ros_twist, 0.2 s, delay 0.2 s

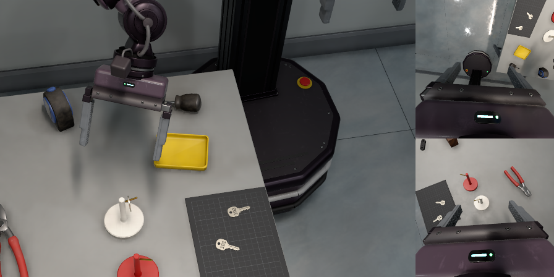R 531 -479 162, 55 -31 -77, -42 -90 6, 110. L 504 -92 361, 0 0 -100, 0 -100 0, 110. Camera 1167 -551 1097, -54 19 -82, 26 96 4

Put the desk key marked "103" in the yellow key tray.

right_twist: {linear: {x: 0.020, y: 0.048, z: -0.010}, angular: {x: 0.04, y: -0.17, z: -0.52}}
right_gripper: {position: 0.110}
left_twist: {linear: {x: 0.000, y: 0.000, z: 0.000}, angular: {x: 0.00, y: 0.00, z: 0.00}}
left_gripper: {position: 0.110}
